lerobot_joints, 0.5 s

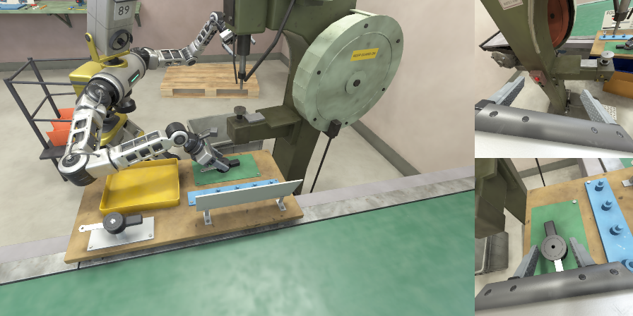R joints 47 72 -39 107 -102 59 7, 524 -324 837, 63 29 -72, 39 -92 -2, 60. L joints 72 49 -25 92 -96 79 -36, 563 257 1062, 68 -56 -48, -73 -54 -42, 110. Torso joints 236. Base. Camera 597 -983 1426, -2 76 -65, 100 6 4
{"right_j1.pos": 46.5, "right_j2.pos": 72.1, "right_j3.pos": -38.7, "right_j4.pos": 107.4, "right_j5.pos": -102.5, "right_j6.pos": 58.7, "right_j7.pos": 6.6, "right_grip.pos": 55, "left_j1.pos": 71.5, "left_j2.pos": 49.5, "left_j3.pos": -24.7, "left_j4.pos": 91.9, "left_j5.pos": -96.0, "left_j6.pos": 79.2, "left_j7.pos": -36.1, "left_grip.pos": 100, "t1.pos": 236.4, "forward.pos": 0.0, "left.pos": 0.0, "turn_left.pos": 0.0}

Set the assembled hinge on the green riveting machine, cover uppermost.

{"right_j1.pos": 35.8, "right_j2.pos": 78.6, "right_j3.pos": -36.6, "right_j4.pos": 108.2, "right_j5.pos": -92.2, "right_j6.pos": 36.8, "right_j7.pos": -7.8, "right_grip.pos": 55, "left_j1.pos": 71.5, "left_j2.pos": 49.5, "left_j3.pos": -24.7, "left_j4.pos": 92.0, "left_j5.pos": -96.0, "left_j6.pos": 79.2, "left_j7.pos": -36.0, "left_grip.pos": 100, "t1.pos": 236.5, "forward.pos": -0.1, "left.pos": 0.0, "turn_left.pos": 0.0}
